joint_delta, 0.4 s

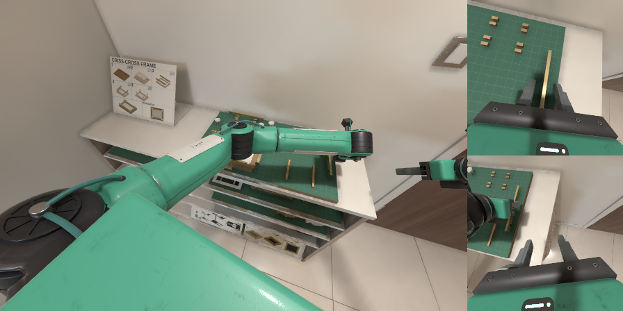R joints 64 59 -58 108 -108 68 14, 655 -287 964, 50 29 -82, 51 -86 0, 52. L joints 73 -3 -83 63 -145 81 79, 754 -89 851, 58 13 -80, 20 -98 -1, 40. Torso joints 586. Base. Camera 125 36 1376, 59 33 -74, 48 -88 0

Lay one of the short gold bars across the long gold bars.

L495498497489496488499500 B500500500
